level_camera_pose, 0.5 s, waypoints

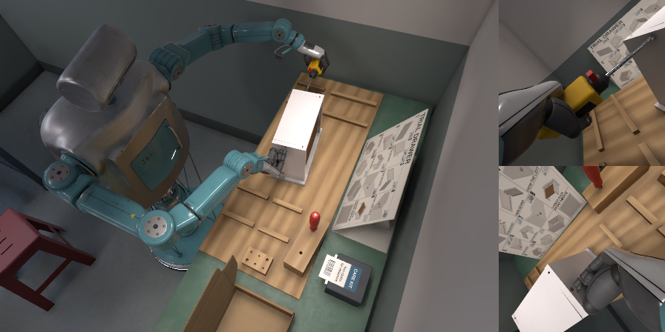R 12 951 626, 50 20 84, 20 92 -34, 0, tips 21 44 80, 17 47 124, 6 44 74. L 175 986 1017, 29 94 -16, -89 33 31, 0, tips 19 -42 120, 23 -51 115, 6 -39 102. Base. Camera 1172, -9 85 52, 99 11 0
R503738406550520584520592466000t500500500i500500500m500500500 L544747504529594484411533531000t500500500i500500500m500500500 B500500500

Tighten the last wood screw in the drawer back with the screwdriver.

R503738408549520585521592467000i499508502 L544746503531594485411534531000t506468481i496516490m502511485
